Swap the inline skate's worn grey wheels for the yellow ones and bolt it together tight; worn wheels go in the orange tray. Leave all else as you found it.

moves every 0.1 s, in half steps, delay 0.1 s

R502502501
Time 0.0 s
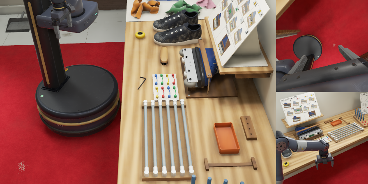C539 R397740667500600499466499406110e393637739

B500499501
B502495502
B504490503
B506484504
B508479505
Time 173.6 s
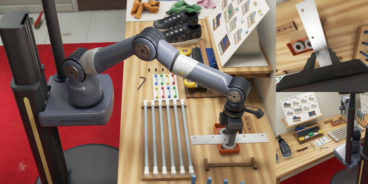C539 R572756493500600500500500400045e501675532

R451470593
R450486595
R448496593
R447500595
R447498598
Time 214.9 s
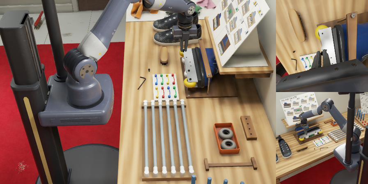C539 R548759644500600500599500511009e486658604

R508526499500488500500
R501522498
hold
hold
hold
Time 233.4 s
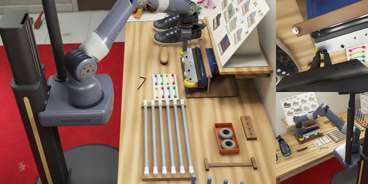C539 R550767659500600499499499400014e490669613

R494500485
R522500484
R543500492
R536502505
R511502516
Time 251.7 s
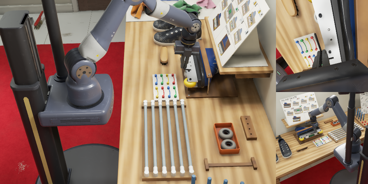C539 R543763617488599500599512500005e488655592

R475530551502500511500
R492544521
R508532503
R517514498
R512502497
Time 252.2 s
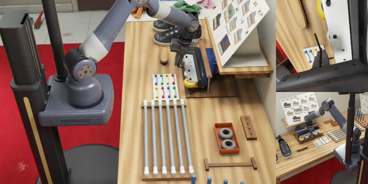C539 R538771630479598500598521500005e492661599

R504498498
R501490498500500500500
R500488497
R500488497499500494500
R501486498500500487500
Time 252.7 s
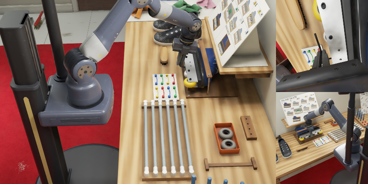C539 R541769630479598500598521500005e492662599

R503486500501500486500
R506488499501500486500
R508488499501500486500
R510490497501500486500
R511490498500500487500
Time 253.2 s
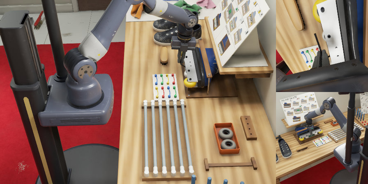C539 R542766630492600501600508500005e487657598

R511492498500500487500
R510494500
R508496499
R510498497
R507500498
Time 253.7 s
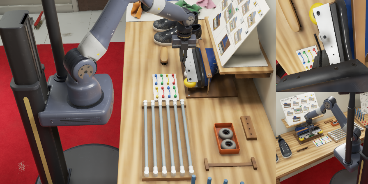C539 R545764630500600501600500500005e486655597

hold
R498500499
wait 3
R497498498
R495492496
R497478498
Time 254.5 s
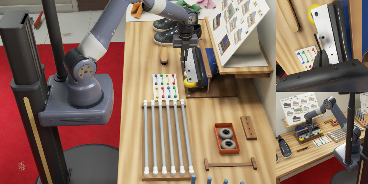C539 R546763630500600501600500500005e486655597

R497466500500496500500
R500466510500474500500
R500476520500446500500
R503486532501418498500
R504496538501400498500
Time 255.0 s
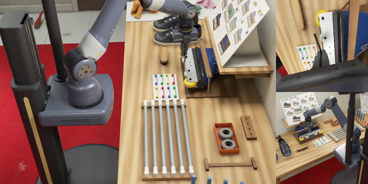C539 R546756632500600500598500521005e483653597

R505500541500392500500
R503502542502390501500
R503500542503392500500
R503500542503390500500
R505500541501390498500
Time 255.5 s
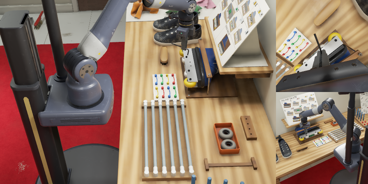C539 R547755644499600500536500593005e485657603

R503504537501396498500
R501512526503430500500
R499520512503468500500
R499518502
R495514496500498500500
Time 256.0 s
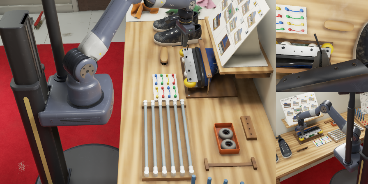C539 R548757652500600501463499593005e487662608

R494510495
R492508497
R492510497
R494510495
R495508496
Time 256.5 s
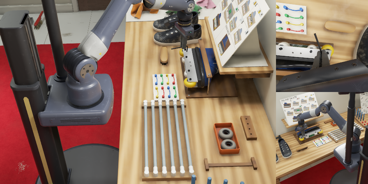C539 R547760652500600501462499592005e487662608

R497508498
hold
hold
R500504497
hold
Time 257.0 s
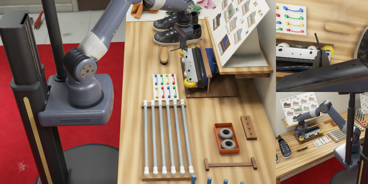C539 R547761652500600501462499592005e487662608

hold
R500492497500500500490
R500484497
R500486497
R500494497499500502500
hold
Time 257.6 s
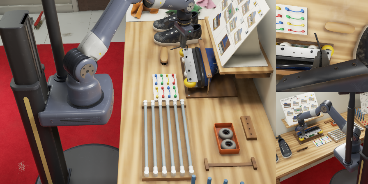C539 R547758651500600501461499592004e486661608

hold
hold
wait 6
R489502514
R483502527
R486502522
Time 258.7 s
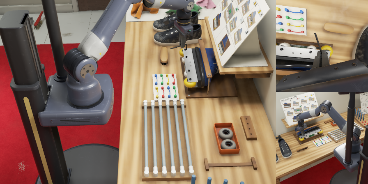C539 R546758654499600500461500592004e486661608

hold
R498504499
hold
R500506497
hold
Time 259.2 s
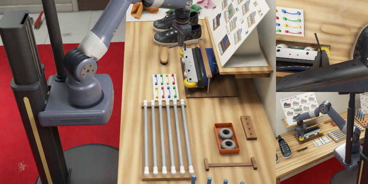C539 R545759656499600500461500592004e485662610

R497504498
hold
R497504498
R496504499499502502500
R496504502499518502500
